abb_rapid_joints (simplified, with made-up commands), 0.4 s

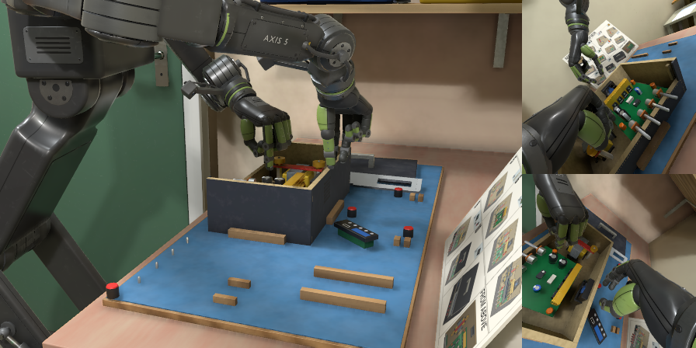R joints 82 46 -95 91 107 -48 -40, 502 -139 136, 0 0 -100, 26 96 0, 24, tips 15 28 124, 24 66 126, 7 66 125, -10 40 66, -21 39 60. L joints 29 27 -67 125 5 -63 42, 376 -42 93, 24 -21 -95, -74 59 -32, 0, tips 21 -44 81, 18 -48 125, 6 -44 75, -10 -40 66, -22 -38 60. Torso joints 445. Base. Camera 532 -1081 390, -16 94 -29, 99 16 -1
T_ROB_R: MoveAbsJ [82.0,46.3,-95.1,91.1,107.2,-48.0,-39.9], v10, fine, tool0;
T_ROB_R: g_MoveTo 23.6;
T_ROB_R: Set_thumb [14.7,27.6,124.4];
T_ROB_R: Set_index [24.1,66.3,125.8];
T_ROB_R: Set_middle [6.6,66.0,124.9];
T_ROB_R: Set_ring [-10.2,39.9,66.0];
T_ROB_R: Set_little [-21.5,39.3,59.5];
T_ROB_L: MoveAbsJ [28.8,27.3,-66.7,124.8,4.6,-62.9,42.2], v10, fine, tool0;
T_ROB_L: g_MoveTo 0.0;
T_ROB_L: Set_thumb [21.0,-44.0,80.6];
T_ROB_L: Set_index [17.5,-47.9,124.6];
T_ROB_L: Set_middle [5.7,-43.6,74.7];
T_ROB_L: Set_ring [-10.0,-39.9,66.4];
T_ROB_L: Set_little [-22.1,-38.4,60.2];
Set_torso [445.0];
Set_base [0.0,0.0,0.0];

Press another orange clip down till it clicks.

T_ROB_R: g_MoveTo 24.0;
T_ROB_R: Set_thumb [14.9,27.9,124.4];
T_ROB_R: Set_index [24.0,66.4,125.9];
T_ROB_R: Set_middle [6.6,66.1,124.9];
T_ROB_R: Set_ring [-9.8,40.0,65.5];
T_ROB_R: Set_little [-21.2,39.3,59.5];
T_ROB_L: MoveAbsJ [27.9,28.6,-68.1,124.0,3.3,-59.4,41.2], v40, fine, tool0;
T_ROB_L: Set_index [17.7,-47.8,124.9];
T_ROB_L: Set_middle [5.7,-43.6,74.6];
T_ROB_L: Set_ring [-10.1,-39.9,66.2];
T_ROB_L: Set_little [-22.0,-38.4,60.1];
Set_base [-0.1,0.0,0.0];
